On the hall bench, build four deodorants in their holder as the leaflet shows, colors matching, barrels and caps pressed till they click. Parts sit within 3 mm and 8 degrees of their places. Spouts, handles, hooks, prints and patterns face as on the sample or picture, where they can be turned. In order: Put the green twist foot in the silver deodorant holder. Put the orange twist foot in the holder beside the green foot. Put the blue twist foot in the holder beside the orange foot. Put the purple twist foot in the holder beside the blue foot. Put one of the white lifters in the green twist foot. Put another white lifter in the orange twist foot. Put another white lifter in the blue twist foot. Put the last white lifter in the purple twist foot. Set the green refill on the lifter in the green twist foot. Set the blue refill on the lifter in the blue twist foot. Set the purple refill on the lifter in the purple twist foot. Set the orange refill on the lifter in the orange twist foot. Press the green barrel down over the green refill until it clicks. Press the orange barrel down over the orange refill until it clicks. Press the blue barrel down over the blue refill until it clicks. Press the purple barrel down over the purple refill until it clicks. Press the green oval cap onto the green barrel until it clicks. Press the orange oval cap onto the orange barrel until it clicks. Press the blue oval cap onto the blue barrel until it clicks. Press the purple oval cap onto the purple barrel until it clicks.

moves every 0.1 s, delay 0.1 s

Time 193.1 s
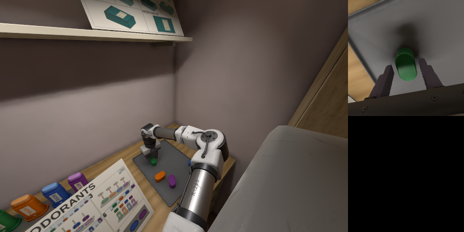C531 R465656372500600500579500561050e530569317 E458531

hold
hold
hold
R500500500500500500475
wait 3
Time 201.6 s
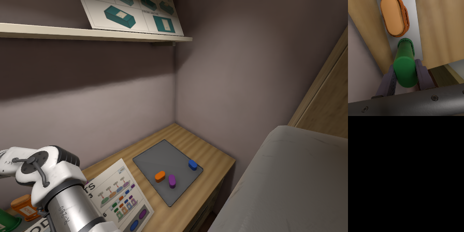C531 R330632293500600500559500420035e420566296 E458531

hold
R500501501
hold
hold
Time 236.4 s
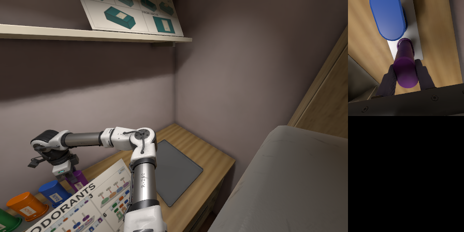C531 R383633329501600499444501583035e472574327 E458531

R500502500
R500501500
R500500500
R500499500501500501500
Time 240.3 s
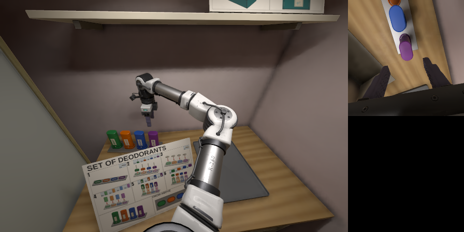C536 R467602378500600501505499600065e536558322 E494536

hold
hold
hold
hold
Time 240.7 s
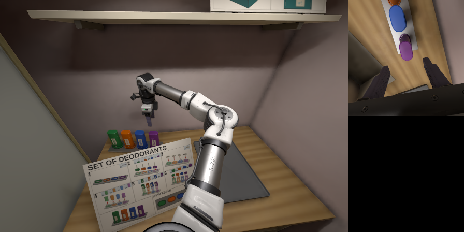C536 R468602378500600501505499600065e536558322 E494536

hold
hold
hold
hold
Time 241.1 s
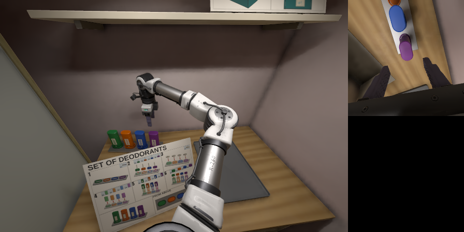C536 R468602378500600501505499600065e536558322 E494536

done
